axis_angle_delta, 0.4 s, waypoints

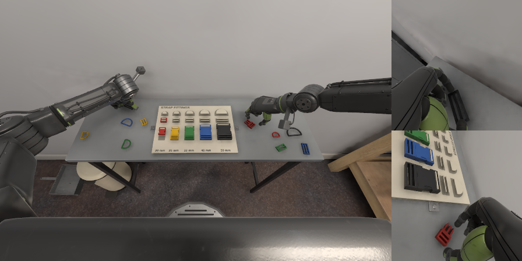R 479 -245 44, 8 -6 -99, 60 80 0, 25, tips 15 19 125, 15 75 125, 6 43 74, -10 40 66, -21 39 59. L 580 310 19, 14 -5 -99, -43 -90 -2, 33, tips 15 -13 110, 16 -79 109, 6 -44 65, -10 -42 57, -22 -41 52. Base. Head 0 57. Camera 93 0 569, 54 0 -84, 0 -100 0

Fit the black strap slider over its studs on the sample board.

right position: -0.1 0.1 0.0; rotation: -0.02 -0.07 1.00 20.4; gripper: 2.5; thumb: 0.0 -0.1 0.0; index: 0.0 0.0 0.0; middle: 0.0 0.0 0.0; ring: 0.0 0.0 -0.1; little: 0.1 0.1 0.0
left position: -0.5 -2.8 1.7; rotation: -0.05 -0.04 -1.00 9.7; gripper: 1.8; thumb: 0.1 -0.4 -0.1; index: 0.1 0.5 -0.1; middle: 0.0 0.0 0.0; ring: 0.0 0.0 0.0; little: 0.0 0.0 0.0
base: 0.0 0.0 0.0
